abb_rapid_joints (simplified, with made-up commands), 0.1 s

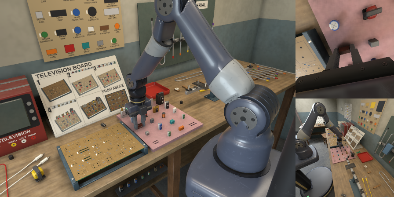R joints 3 50 92 0 38 13, 502 -23 17, 0 0 -100, -28 -96 0, 30. Torso joints 525. Base. Camera -31 540 564, 57 -67 -47, -78 -63 -4
MoveAbsJ [3.1,49.7,92.4,0.1,37.7,13.2], v10, fine, tool0;
g_MoveTo 29.8;
Set_torso [524.7];
Set_base [0.0,0.0,0.0];

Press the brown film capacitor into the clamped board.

g_MoveTo 0.0;
Set_base [0.0,-0.1,0.0];
